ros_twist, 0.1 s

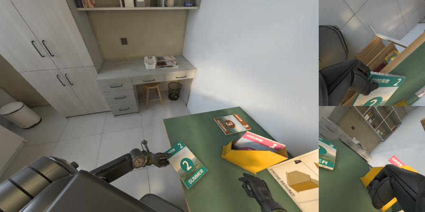R 361 -268 73, 42 14 -90, 85 28 44, 0, tips 18 37 68, 15 39 104, 5 36 62, -9 33 56, -19 32 50. L 372 65 3, 55 -83 0, -1 -1 100, 2, tips 13 -30 104, 17 -45 105, 4 -45 105, -11 -45 103, -24 -44 92. Base. Head 22 44. Camera 127 29 641, 66 27 -70, 37 -93 0

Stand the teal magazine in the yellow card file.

right_twist: {linear: {x: 0.000, y: 0.000, z: 0.000}, angular: {x: 0.00, y: 0.00, z: 0.00}}
right_gripper: {position: 0.000}
right_thumb: {thumb_x: 0.000, thumb_y: 0.000, thumb_z: 0.000}
right_index: {index_x: 0.000, index_y: 0.000, index_z: 0.000}
right_middle: {middle_x: 0.000, middle_y: 0.000, middle_z: 0.000}
right_ring: {ring_x: 0.000, ring_y: 0.000, ring_z: 0.000}
right_little: {little_x: 0.000, little_y: 0.000, little_z: 0.000}
left_twist: {linear: {x: 0.001, y: 0.001, z: 0.054}, angular: {x: 0.00, y: 0.00, z: 0.00}}
left_gripper: {position: 0.000}
left_thumb: {thumb_x: 0.001, thumb_y: 0.002, thumb_z: 0.012}
left_index: {index_x: 0.000, index_y: 0.000, index_z: 0.000}
left_middle: {middle_x: 0.000, middle_y: 0.000, middle_z: 0.000}
left_ring: {ring_x: 0.000, ring_y: 0.000, ring_z: 0.000}
left_little: {little_x: 0.000, little_y: 0.000, little_z: 0.000}
cmd_vel: {linear: {x: 0.000, y: 0.000}, angular: {z: 0.00}}
head: {pan: 0.00, tilt: 0.00}
